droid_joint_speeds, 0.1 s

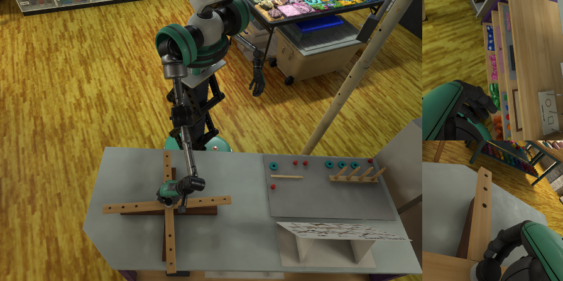R joints 41 25 30 48 -38 -108 108, 374 -620 956, 0 -1 -100, -89 -45 0, 28, tips 15 26 124, 24 68 125, 6 69 125, -10 43 56, -22 42 51. L joints -53 25 21 132 65 -56 61, 239 217 946, 12 -90 -41, -59 -40 70, 52, tips 15 -13 124, 21 -80 125, 4 -81 125, -12 -80 121, -27 -83 110. Torso joints 410. Base. Camera 763 -928 2077, -34 49 -80, 76 65 8

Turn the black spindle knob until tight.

[-0.70, -0.13, -0.14, 1.02, 0.23, 0.31, -1.08, 0.70, -0.004, -0.033, 0.005, 0.004, 0.015, 0.005, 0.000, 0.015, 0.005, 0.000, 0.000, 0.000, 0.000, 0.000, 0.000, 0.00, 0.00, -0.01, 0.00, -0.01, 0.00, 0.01, 0.45, 0.000, 0.000, 0.000, 0.000, 0.000, 0.000, 0.000, 0.000, 0.000, 0.000, 0.000, 0.000, 0.000, 0.000, 0.000, 0.000, 0.000, 0.000, 0.00]
